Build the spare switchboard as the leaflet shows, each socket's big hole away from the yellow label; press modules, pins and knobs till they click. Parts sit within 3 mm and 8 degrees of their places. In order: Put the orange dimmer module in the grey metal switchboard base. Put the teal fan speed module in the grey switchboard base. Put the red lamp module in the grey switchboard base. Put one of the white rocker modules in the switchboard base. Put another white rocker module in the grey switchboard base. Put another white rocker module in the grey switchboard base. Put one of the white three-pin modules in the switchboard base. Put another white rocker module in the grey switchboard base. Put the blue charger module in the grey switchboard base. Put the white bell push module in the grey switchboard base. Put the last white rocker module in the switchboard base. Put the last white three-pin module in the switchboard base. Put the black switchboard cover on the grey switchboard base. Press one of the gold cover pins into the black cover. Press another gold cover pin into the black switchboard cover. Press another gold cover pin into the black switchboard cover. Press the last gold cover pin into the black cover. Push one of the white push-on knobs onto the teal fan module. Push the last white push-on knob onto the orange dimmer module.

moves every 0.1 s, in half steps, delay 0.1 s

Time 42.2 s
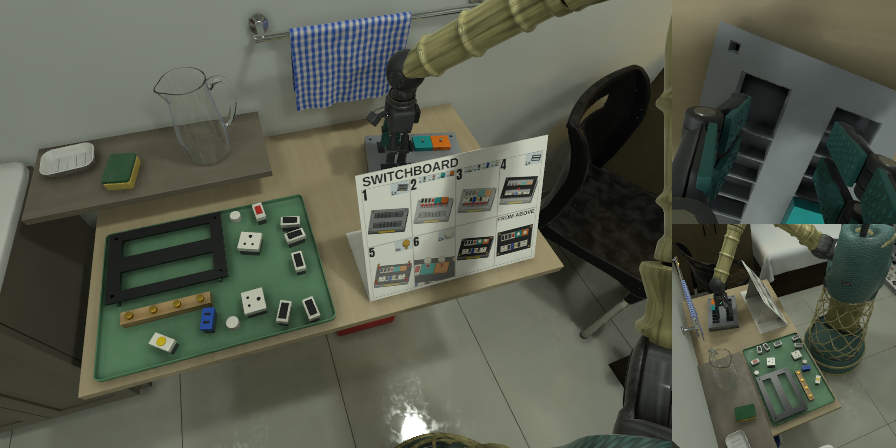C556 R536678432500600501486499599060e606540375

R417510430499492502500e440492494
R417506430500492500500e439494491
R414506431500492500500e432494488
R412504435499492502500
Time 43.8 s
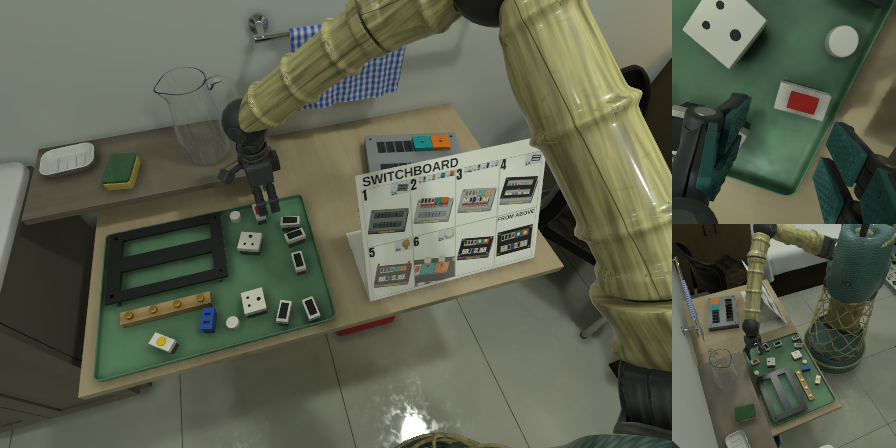C556 R455678391501600500464500593060e545544362

R460510495501498503500
R481510497
R494506499
hold
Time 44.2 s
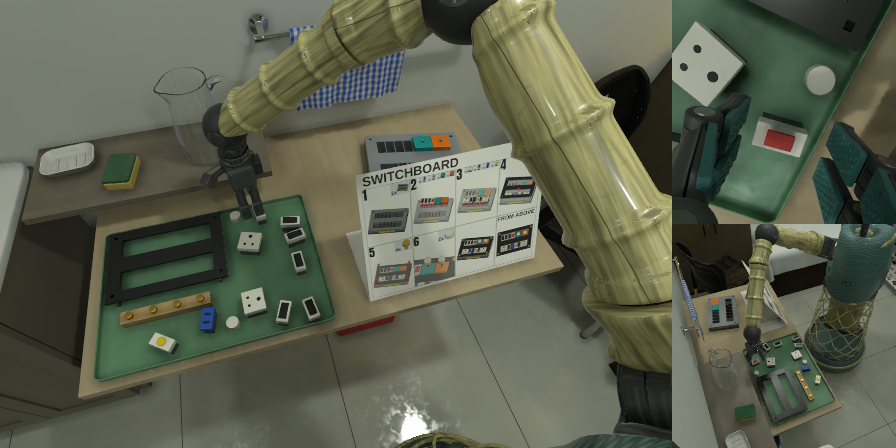C556 R447680390500600500462500593061e538549361

hold
hold
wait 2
R498498499
R497496496
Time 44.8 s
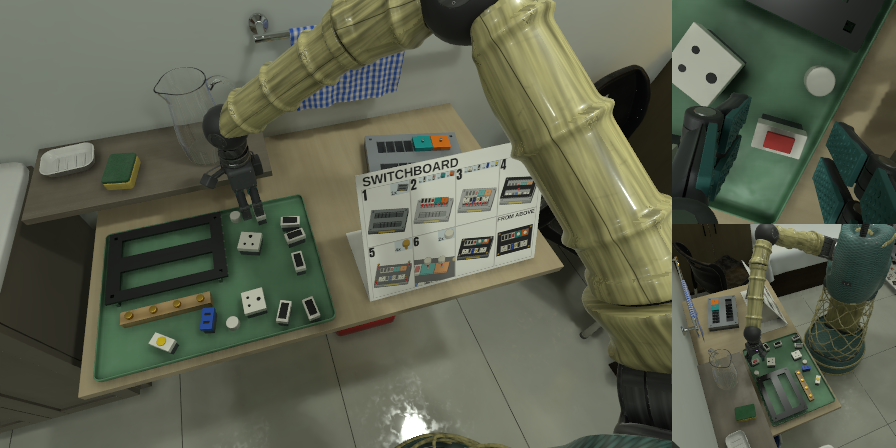C556 R447680390500600500462499593061e538549361

hold
hold
hold
R500504500
R500510500
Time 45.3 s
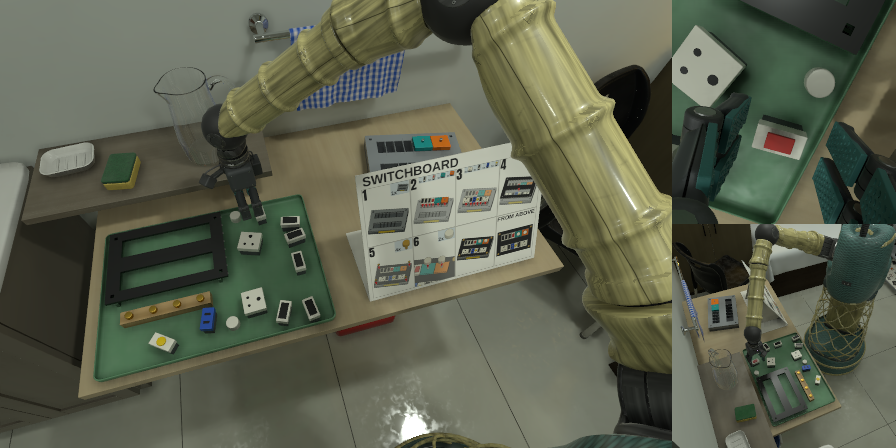C556 R447680390500600500462499593060e538548361

R502522501
R504530502
R504532502
R502528501
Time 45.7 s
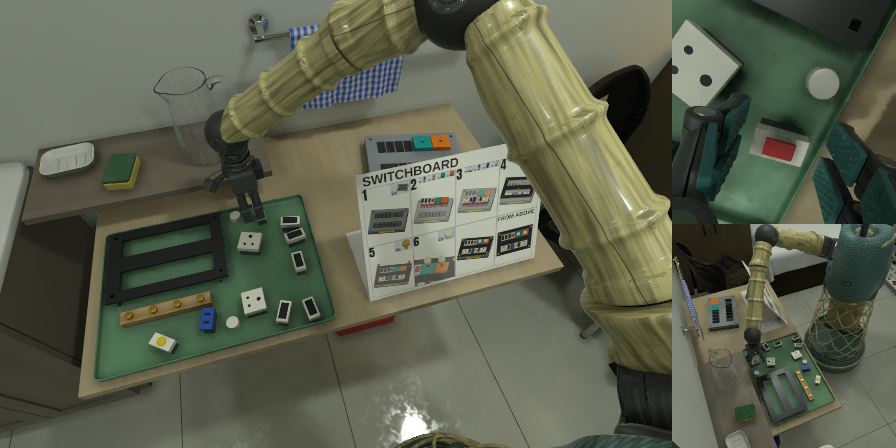C556 R447684390500600500462500593060e537551361

R500520500
R500510500
hold
R501500498
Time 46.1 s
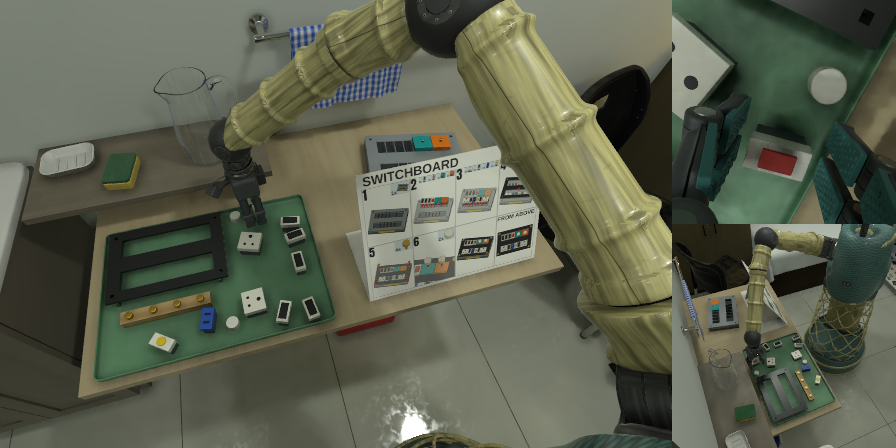C556 R447689390500600500462500593061e535553362

R499500497500500500474
hold
R500498500
hold
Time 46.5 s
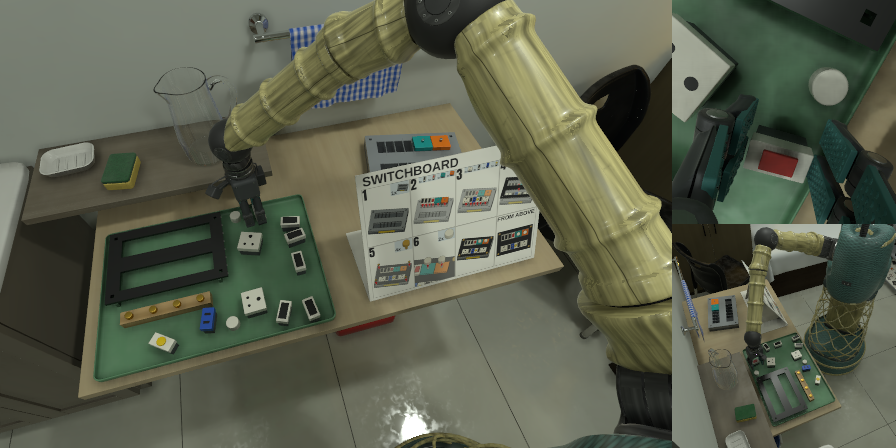C556 R447689390500600500462500593046e535554362

hold
hold
R498496499
R501490498
R504478500
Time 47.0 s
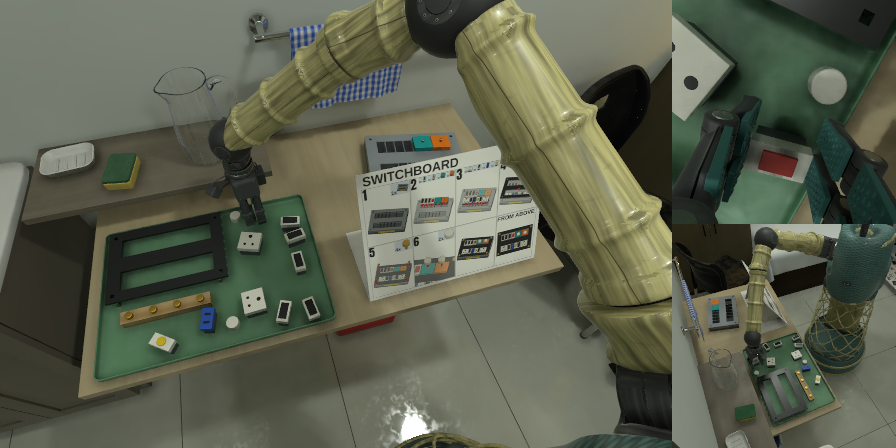C556 R447689390500600500462500593046e535553362

R508468502
R521460504498502499500
R536460509499504497500
R554460517500506500500
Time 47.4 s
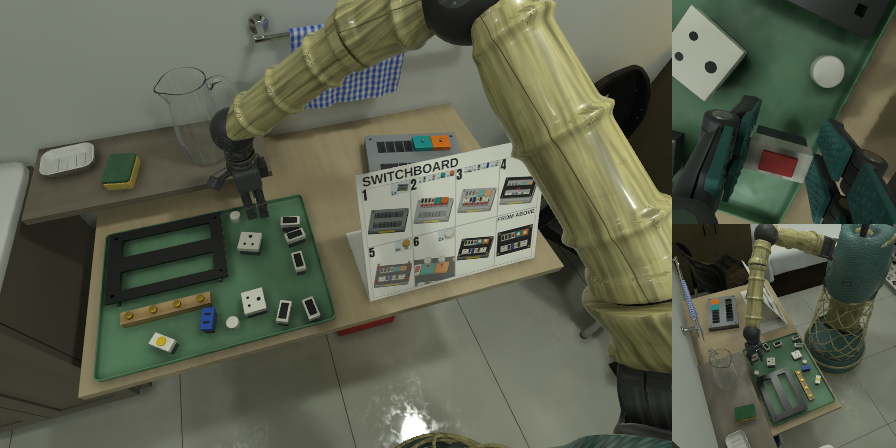C556 R451682391500600500463500593046e539549362

R570466520500506500500
R584478525500508500500e571470516
R592492531499508497500
R598500537499508497500
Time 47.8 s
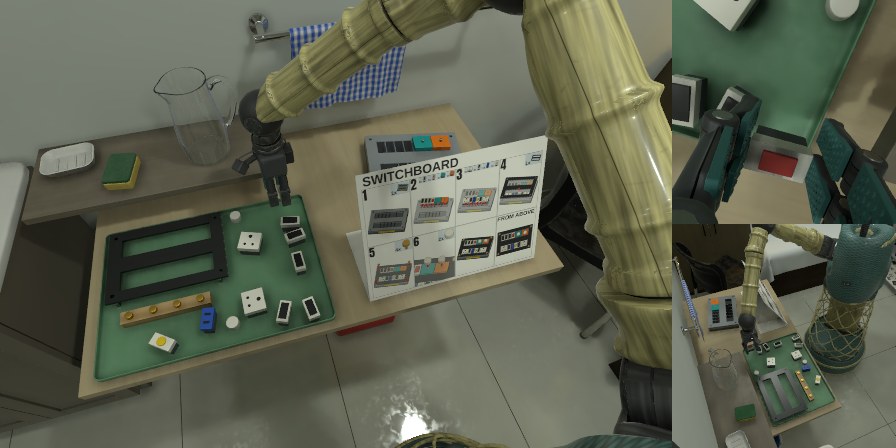C556 R467676396499600500468499595046e552541363

R598502541500508500500
R597502543500508500500
R597500547501510498500
R592500552501510498500
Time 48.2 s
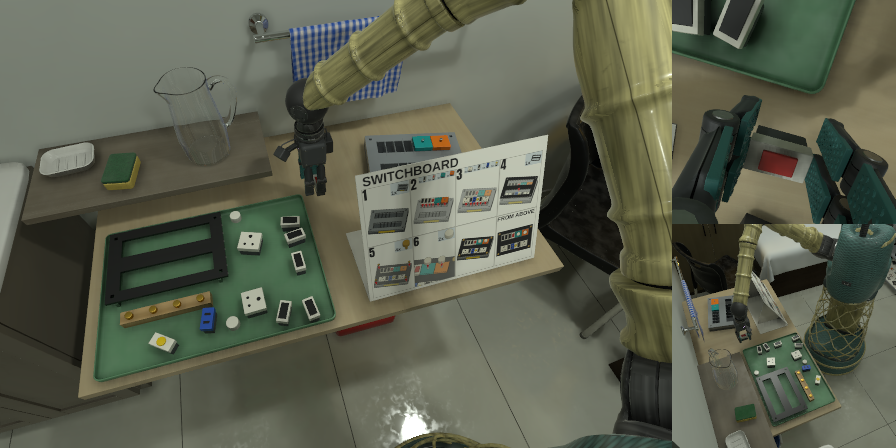C556 R488676406499600500474500597046e568538368

R589498555501508498500e572502521
R589498559499508497500e574506522
R590496562500508500500
R585496562500508500500
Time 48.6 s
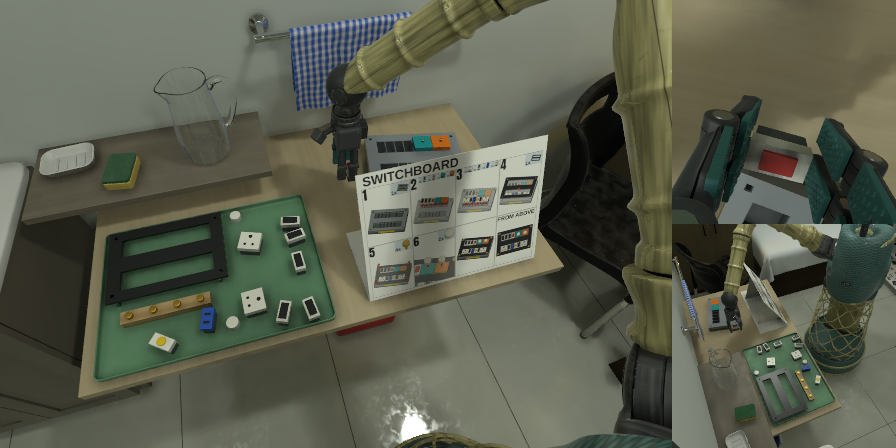C556 R508676418500600500481500598046e584538372

R583494563501510498500
R580494563501510498500
R576494562501508498500
R574492558501508498500e555516510
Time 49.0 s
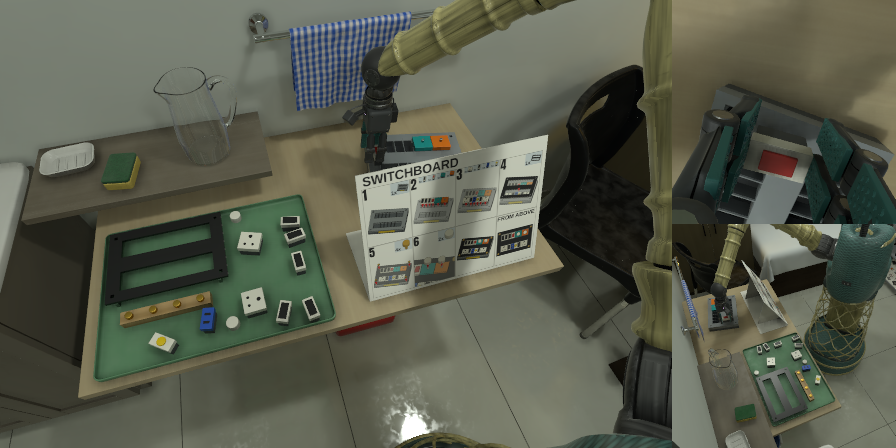C556 R526675432500600500487500599046e598540375

R567492553501508498500e552516509
R559496546e539514507
R551500542500504500500
R542504533
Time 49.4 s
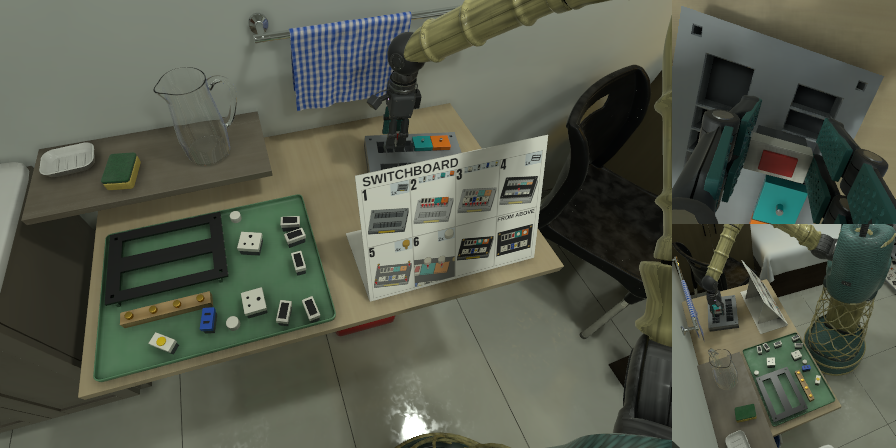C556 R541674444500600500492500600046e609543377

R533506524501502498500
R523510516
R513512509
R507510504502500501500
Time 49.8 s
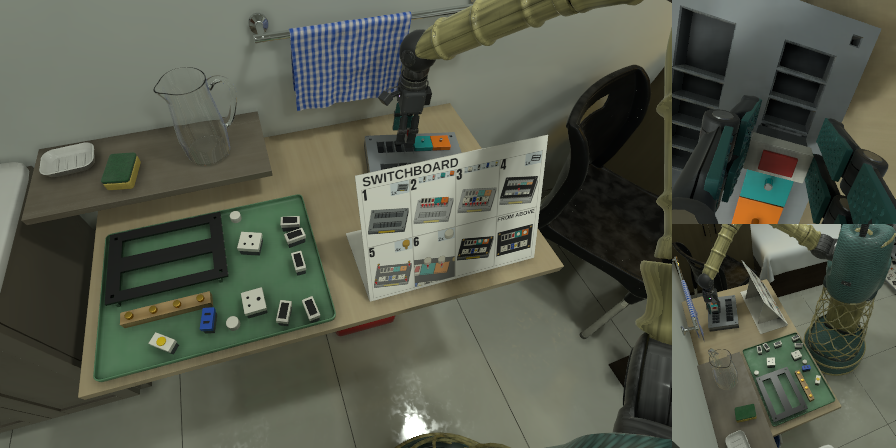C556 R548676449501600499493501600046e613546379

R504506502
R500504500
hold
hold
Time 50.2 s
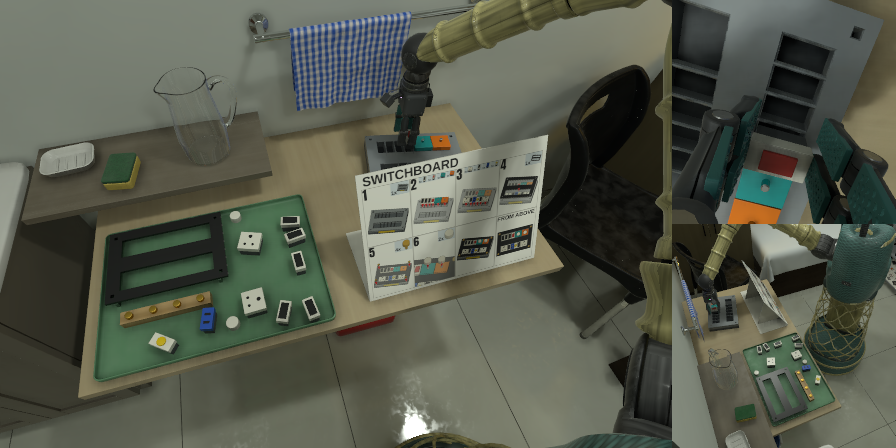C556 R548678450500600500493500600046e613547379

hold
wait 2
R501500498
R504502497
R504506497
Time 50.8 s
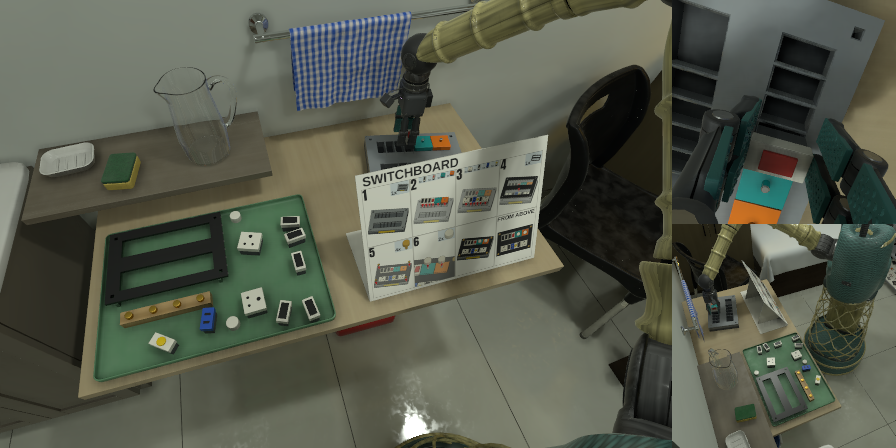C556 R548678449500600500493500600046e613547379

R501508498
R498508499
R498508499
R501508498
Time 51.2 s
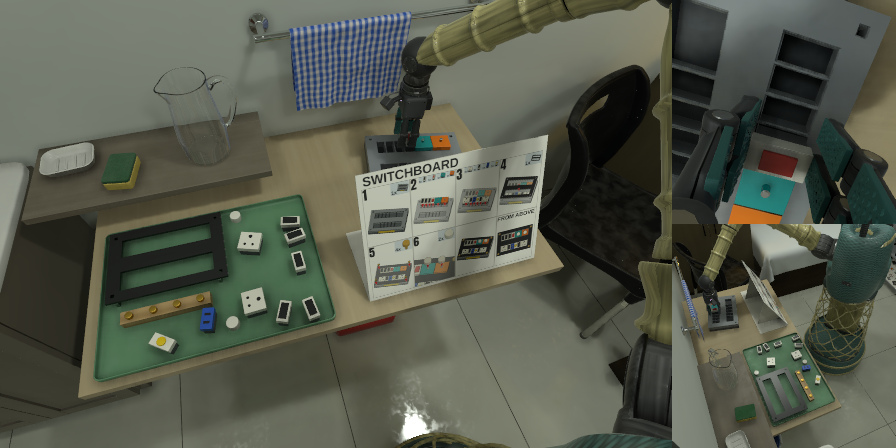C556 R549680449500600500493500600046e613548380

R501508498
R501508498
R501510498
R501512498
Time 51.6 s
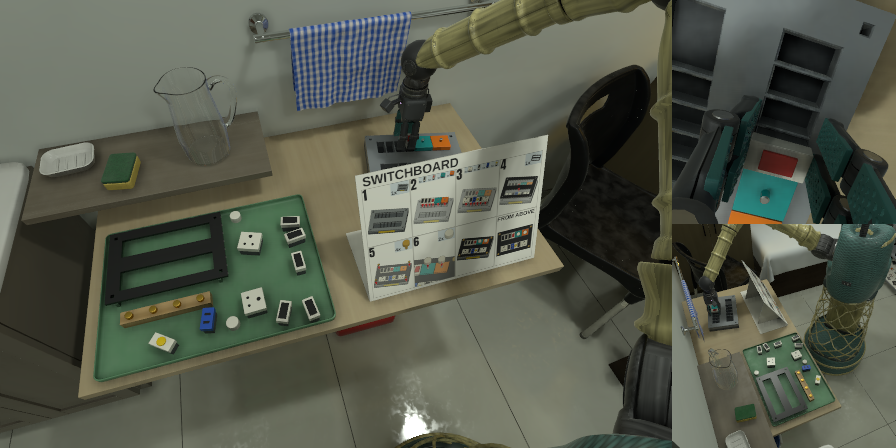C556 R549682449500600500493500600046e613549380

R501514498
R501514498
R501514498
R501516498
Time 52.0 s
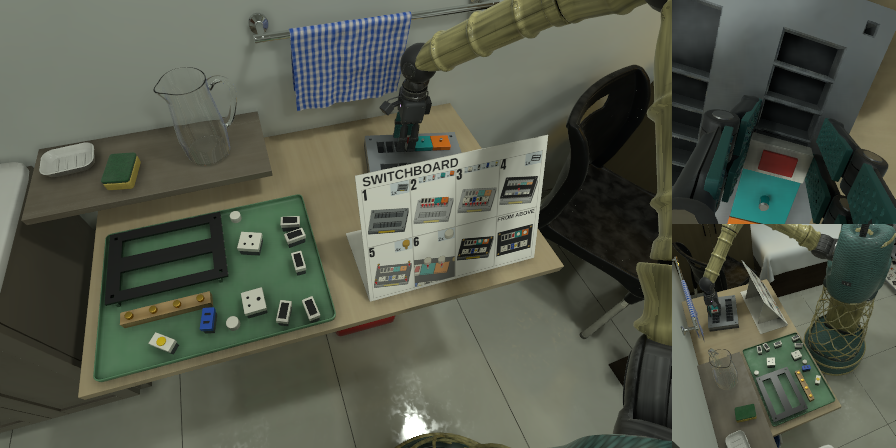C556 R549684449500600500493500600046e612550381

R501520498
R501520498
hold
hold
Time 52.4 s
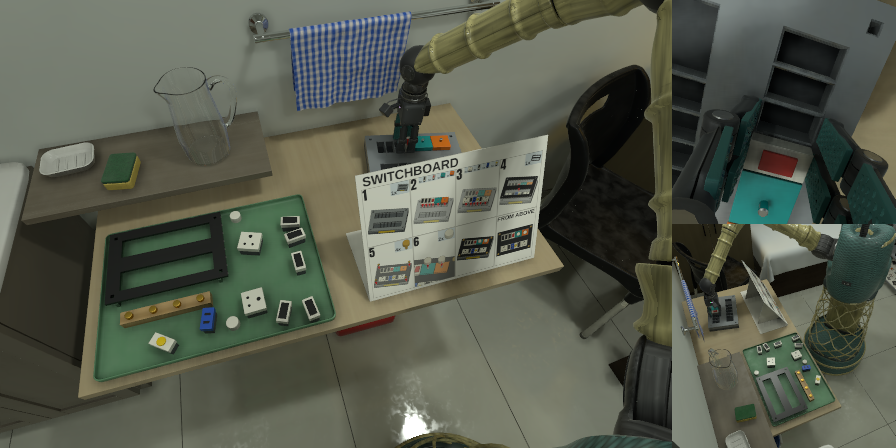C556 R549685449501600501493499600046e611550381

R501506498
R501500498499502502511
hold
hold
hold
